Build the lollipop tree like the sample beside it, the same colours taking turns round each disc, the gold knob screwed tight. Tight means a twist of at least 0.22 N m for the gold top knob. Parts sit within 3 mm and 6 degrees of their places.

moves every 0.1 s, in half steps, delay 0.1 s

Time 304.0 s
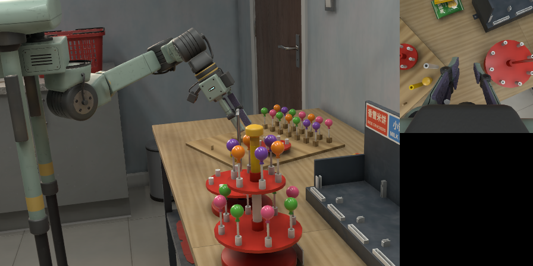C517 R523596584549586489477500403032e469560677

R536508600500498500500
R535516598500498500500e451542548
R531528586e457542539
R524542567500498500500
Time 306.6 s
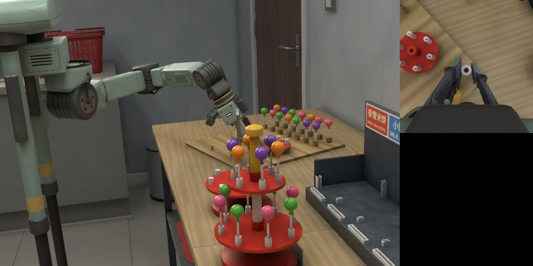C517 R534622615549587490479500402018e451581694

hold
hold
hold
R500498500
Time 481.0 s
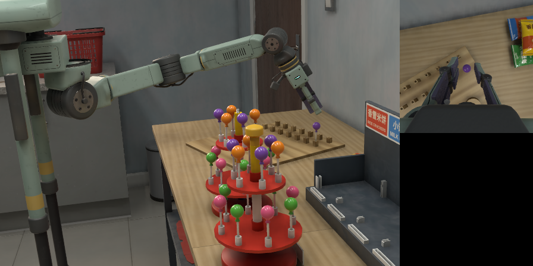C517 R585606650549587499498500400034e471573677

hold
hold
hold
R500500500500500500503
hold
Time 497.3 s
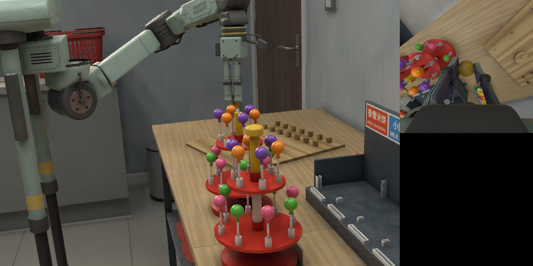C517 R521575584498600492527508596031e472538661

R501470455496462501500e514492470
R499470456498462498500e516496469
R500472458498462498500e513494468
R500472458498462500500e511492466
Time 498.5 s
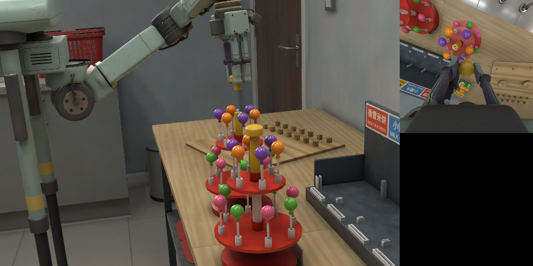C517 R521559557508599489448513584031e479533638

R499494456497462496500e510502462
R500506460498466498500
R499522468500470498500
R501528478500480500500
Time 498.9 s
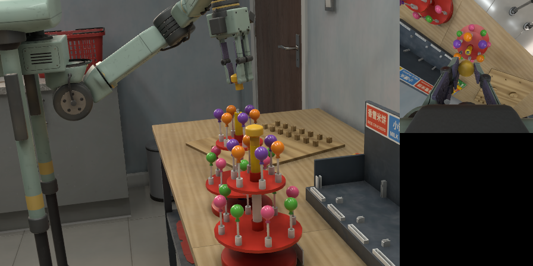C517 R521558548512599491427515567031e481533630

R500524490503490504500
R500518500505498509500
R498518502508500513500
R498518500508500515500
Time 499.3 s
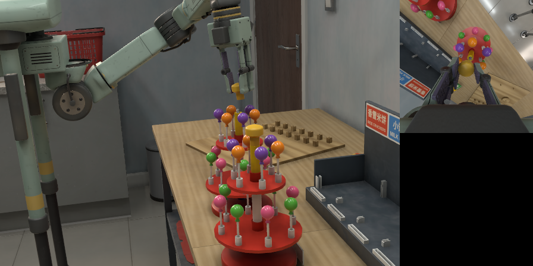C517 R521563545510599494421512560031e482534627

R498516500508500515500
R498510500505500509500
R500504500503500504500
R500500500
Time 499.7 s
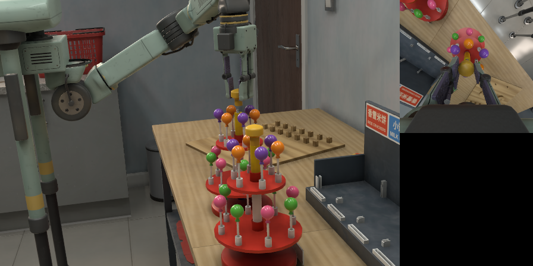C517 R520566545501600499420501560031e484536622

hold
hold
R498504500502502500500
R498508500
R498510500
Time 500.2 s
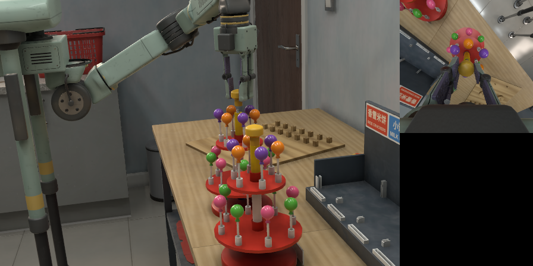C517 R520566545500600500420500560031e484536622

R500510500500500502500
R500510500
R500510500
hold
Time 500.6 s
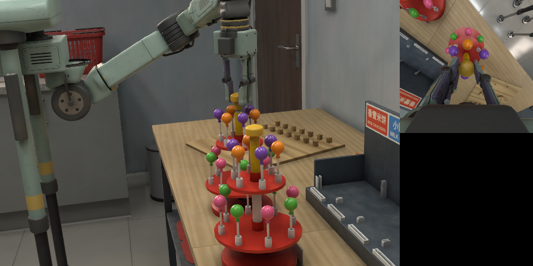C517 R520568545500600501421499561031e484537622

R500502500
hold
hold
hold
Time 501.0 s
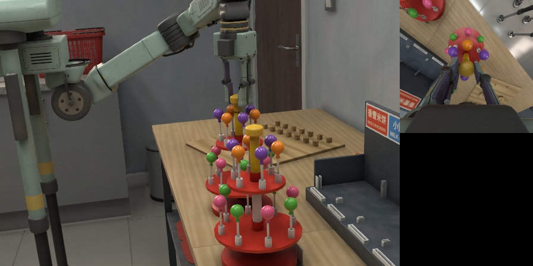C517 R520569545500600501421499561031e484537623

R502502500500524500500
R502502500500550500500
R502502500500576500500
R502502500500594500500
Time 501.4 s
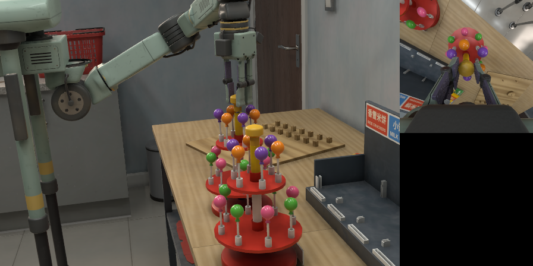C517 R520569545500600501437499577031e485538622

R502502500500606500500
R502502500500610500500
R502502500500610500500e512526496
R502502500500606500500
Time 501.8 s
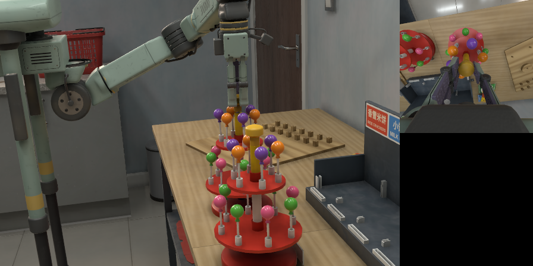C517 R520569545500600501506499600031e487542622

R502502500500608500500e504508499
R502502500500606500500e498496502
R502502500500608500500
R500502500500606500500
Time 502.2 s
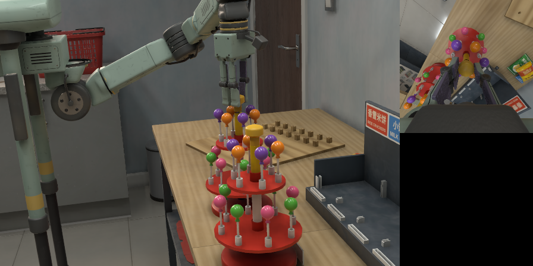C517 R520569545501600500574499567031e488544622

R500502500500606500500e498496502
R500502500500606500500
R500502500500606500500
R500502500500606500500e500496500
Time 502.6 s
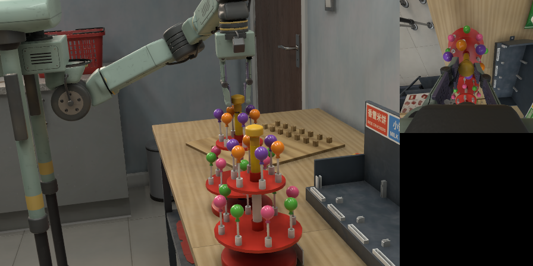C517 R520569545501600500600499496031e488544622

R500502500500604500500
R500502500500608500500
R500502500500606500500e500500500
R500502500500608500500e496490503
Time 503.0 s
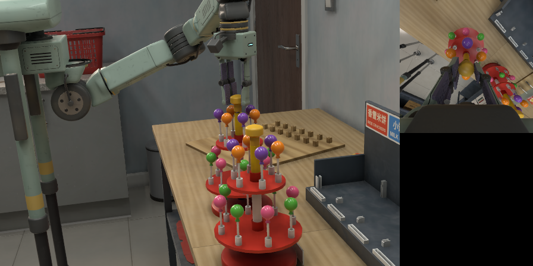C517 R520569545500600499576499436031e488545622

R500502500500608500500
R500502500500606500500e504506497
R500502500500606500500e498496500
R500502500500608500500
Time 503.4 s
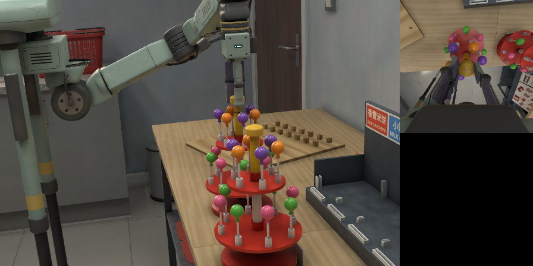C517 R520569545500600499501499400031e488545622

R500502500500608500500
R500502500500602500500
R500502500500586500500
R500502500500568500500
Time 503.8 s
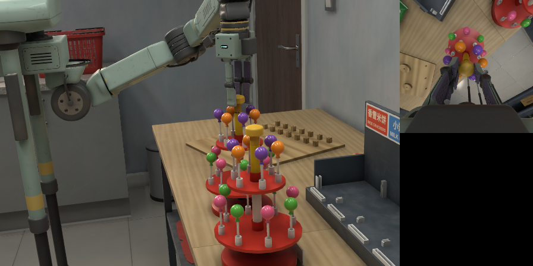C517 R520569545499600500439499421031e489546621

R500502500500538500500
R500502500500514500500
hold
hold
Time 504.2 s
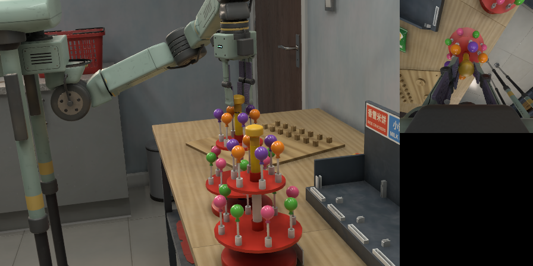C517 R520569545499600500417500444031e489547620

R500502500500500500512
hold
R500502500500498500500
hold
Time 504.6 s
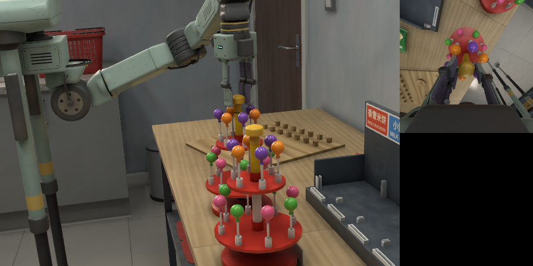C517 R520570545499600500417499444041e489547621

R500498500500496500500
R500498500500476500500
R500500500500450500500
R500500500500420500500
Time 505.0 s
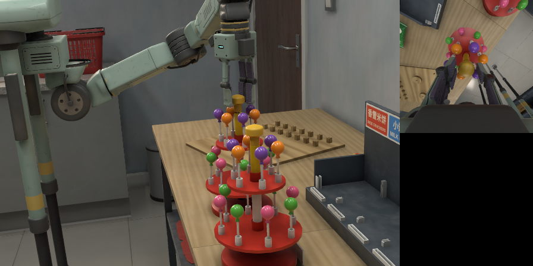C517 R520569545499600500425500434043e489547621

R500500500500400500500
R500500500500390500500
R500500500500390500500
R500500500500386500500
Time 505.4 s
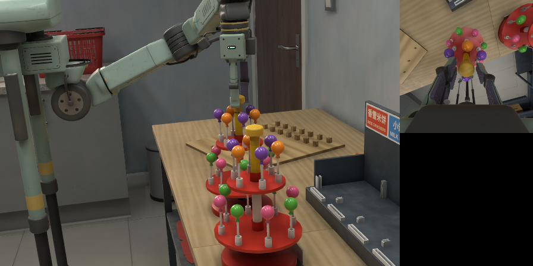C517 R520570545500600500486500401043e488544622

R500500500500388500500
R500500500500386500500
R500500500500388500500
R500500500500388500500
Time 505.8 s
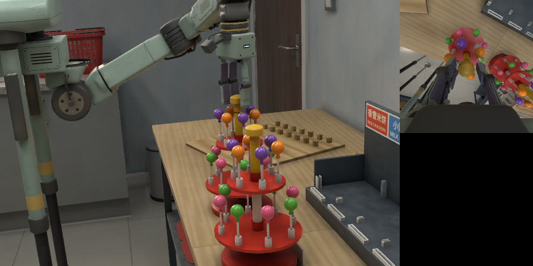C517 R520570545500600500554500416043e486540623

R500498500500388500500
R500500500500388500500
R500500500500388500500e494490503
R500500500500386500500e498498502
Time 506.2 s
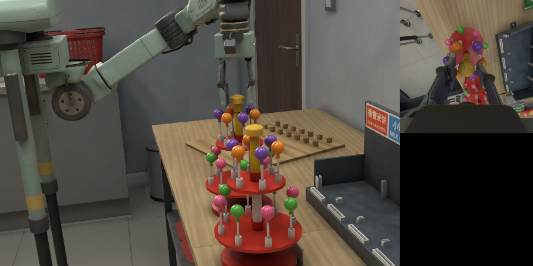C517 R520569545500600500598500481043e483535623

R502500502500388500500e504506501
R502500500500388498500
R500500500500388500500e502504500
R498498500500390500500
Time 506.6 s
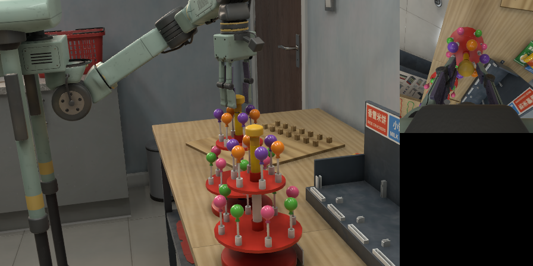C517 R520570545501600500581500559043e483534623

R500500500500388500500e502504498
R500500500500388500500e504504497
R500502500500388500500
R500500500500390500500e500500500
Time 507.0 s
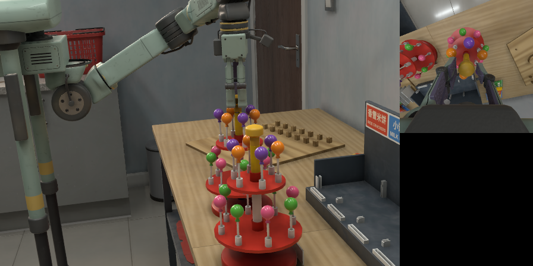C517 R520569545500600500503500600043e483535623

R500498500500388500500
R500500500500390500500e502504498
R500500500500388500500e502504500
R500502500500386500500
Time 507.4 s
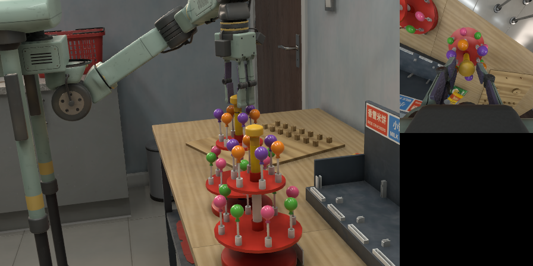C517 R520569545500600501438500579044e483534623

R500500500500392500500
R500498500500408500500
R500500500500432500500
R500500500500462500500
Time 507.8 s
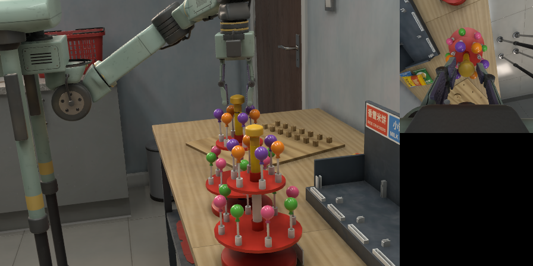C517 R520569545500600500400500508043e481531623

hold
hold
R500500500
R500500500500500500460
R500500500500500500460
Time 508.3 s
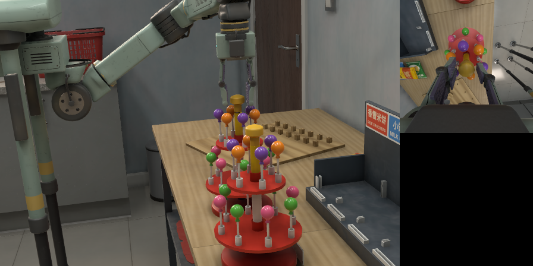C517 R520569545500600500400500497043e480530623

R500500500500500500460
R500500500500500500463
hold
hold
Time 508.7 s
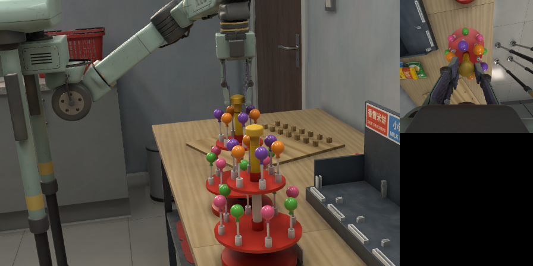C517 R520569545500600501400500497032e480530623

hold
hold
R500500500500504500500
R500500500500524500500
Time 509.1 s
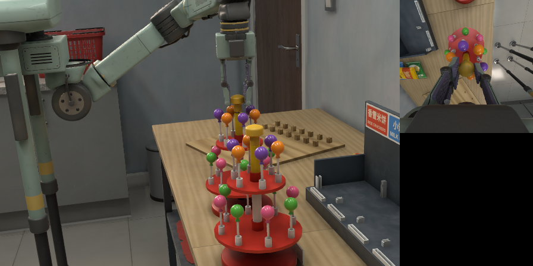C517 R520569545500600501400500497031e480530623

R500500500500550500500
R500500500500578500500
R502500500500598500500
R502500500500608500500e518530499
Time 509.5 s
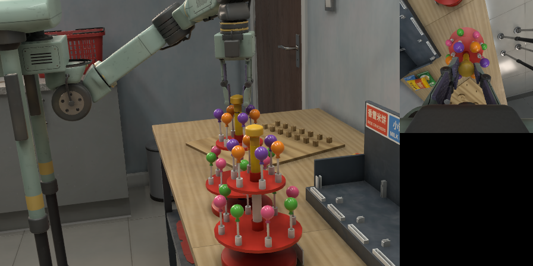C517 R520569545500600501405500530031e482532623

R502500500500610500500
R502500500500610500500
R502500500500610500500
R502500500500610500500
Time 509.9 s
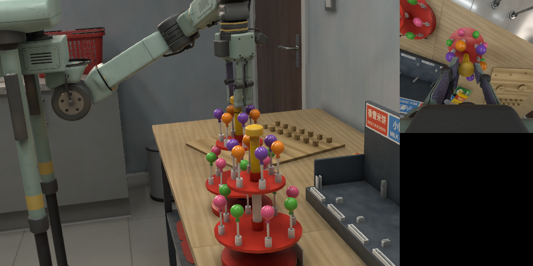C517 R520569545500600500455500589031e485538623

R502500500500612500500
R502500500500612500500
R502500500500612500500
R502500500500610500500
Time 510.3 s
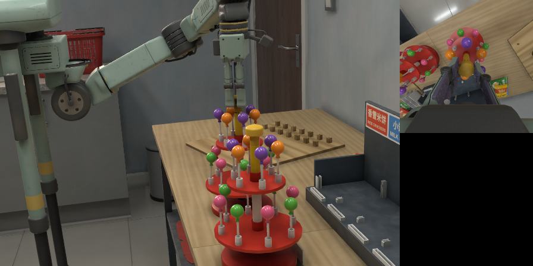C517 R520570545500600500533500594031e487542622

R502500500500610500500e502504498
R502500500500612500500
R500500500500610500500
R500500500500610500500e500498500
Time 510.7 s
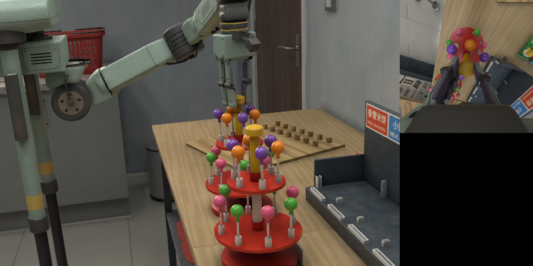C517 R520570545500600500591500541031e488544622

R500500498500612500500e496490503
R500500500500608500500
R500500500500610500500
R500500500500612500500e498496500
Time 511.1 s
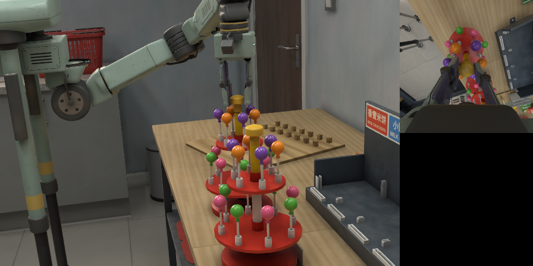C517 R520570545500600500593500464031e488544622

R500500500500614500500
R500500500500612500500e500500500
R500500500500610500500e498494502
R500500500500612500500
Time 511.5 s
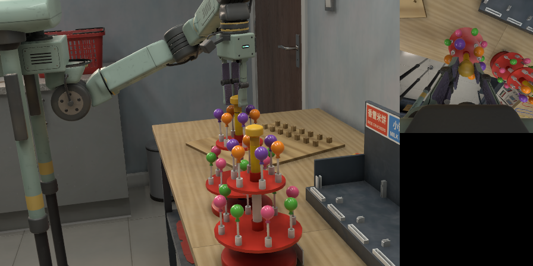C517 R520570545500600500548500412031e488545622

R500500500500612500500
R500500500500610500500e498496502
R500500500500606500500
R500500500500592500500
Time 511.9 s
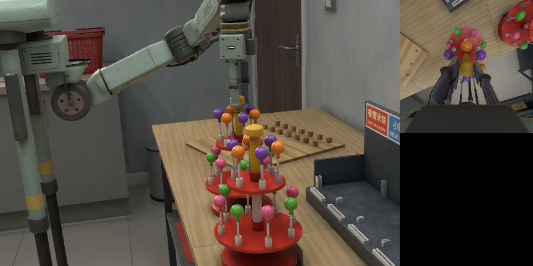C517 R520570545499600500461500408031e488545621

R500500500500570500500
R500500500500538500500
R500500500500514500500
hold
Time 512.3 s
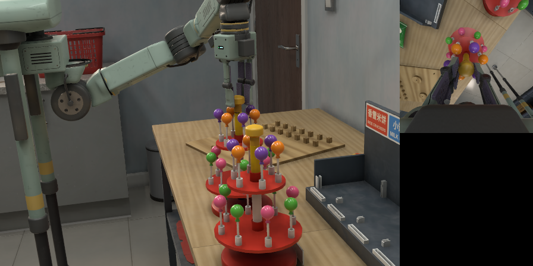C517 R520570545500600500421500439031e489546621

hold
R500500500500500500512
hold
hold
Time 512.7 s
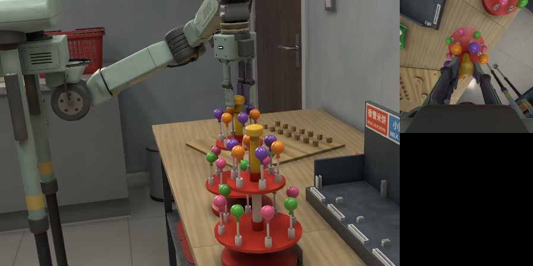C517 R520570545500600500420500440032e489546621

hold
R500500500500496500500
R500500500500474500500
R500500500500448500500
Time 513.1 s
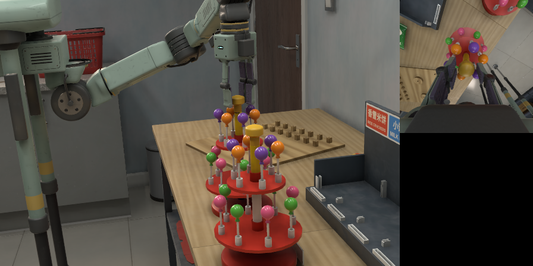C517 R520570545500600500420500439043e489546621

R500500500500420500500
R500500500500402500500e489478510
R500500500500392500500
R500500502500388500500
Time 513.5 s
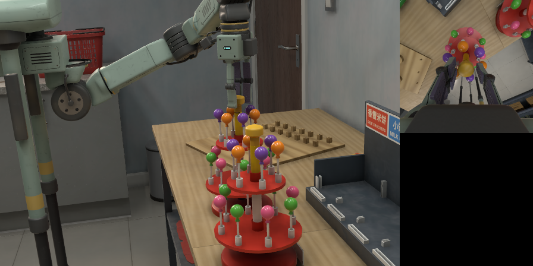C517 R520570545500600500462500408043e487543622

R500500500498386500500
R500500500498390500500
R500500500500388500500
R502498500500388500500
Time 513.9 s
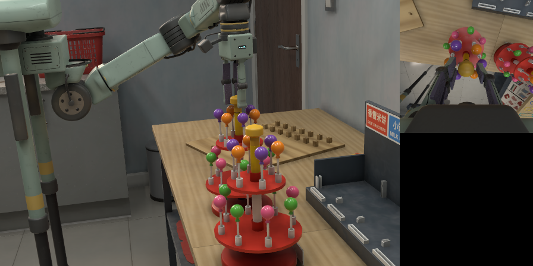C517 R520570545500600499540499408043e485538624

R500498500500388500500e492484501
R500500500500388500500e496494501
R500502500500388500500e498496500
R500500500500388500500e502502500
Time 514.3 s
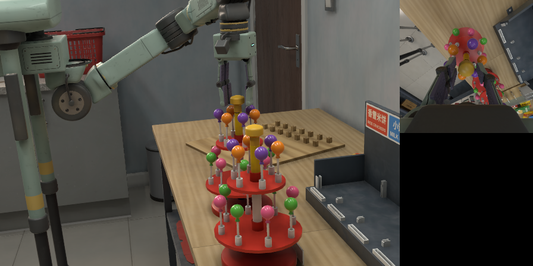C517 R520570545500600500594500466043e483535624

R500500500500390500500
R500500500500390500500e502504500
R500500502500390500500
R500500500500388500500e502504500
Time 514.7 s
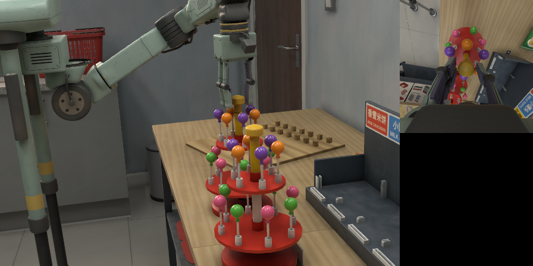C517 R520570545501600500589499545043e483535624

R500500500500386500500e502502498
R500500500500388500500e500500498
R500500500500388500500e502502498
R500500500500388500500
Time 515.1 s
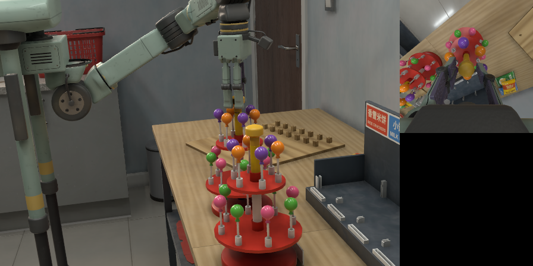C517 R520570545500600500538500593043e483535623

R500500500500390500500e500498498
R500500500500388500500e500500498
R500500500500388500500e500500500
R500500500500386500500e502502500
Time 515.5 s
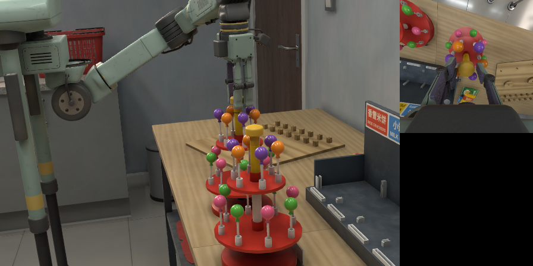C517 R520570545500600501451500587043e483535623

R500500500500390500500
R500500500500392500500
R500500500500408500500
R500498500500432500500
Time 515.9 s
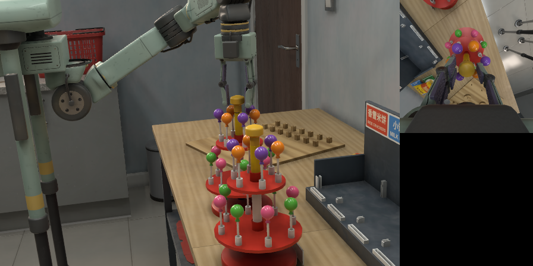C517 R520570545500600501403500524043e482533623

R500500500500462500500
R500500500500486500500
hold
hold
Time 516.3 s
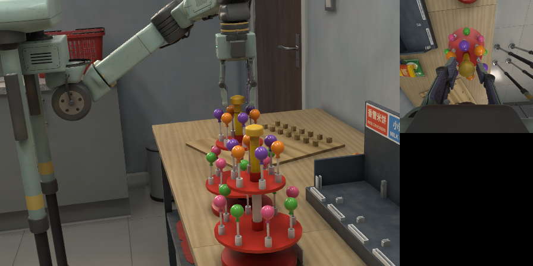C517 R520570545500600501400500492043e481530623

R500500500500500500460
R500500500500500500460
R500500500500500500460e504508501
R500500500500500500462
hold
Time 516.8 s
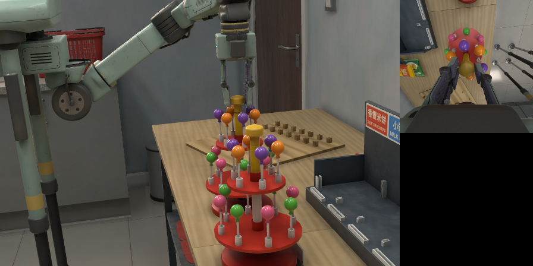C517 R520570545500600501400500492033e481531623

hold
hold
hold
R500500500500514500500
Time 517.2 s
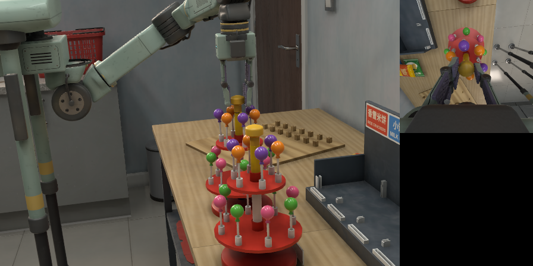C517 R520570545500600500400500492031e481531623

R500500500500538500500
R500500500500566500500
R500500500500592500500
R500500500500606500500
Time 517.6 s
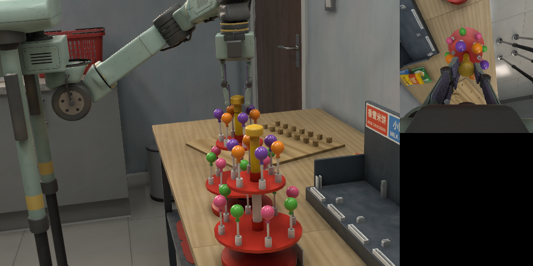C517 R520570545500600501402500518031e482533623

R500500500500612500500
R500500500500610500500
R500500500500612500500
R500500500500610500500
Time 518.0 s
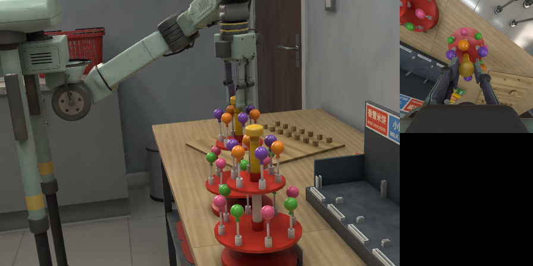C517 R520570545500600501443500582031e485538623

R500500500500614500500
R500500500500612500500
R500500500500612500500
R500500500500614500500e513526492
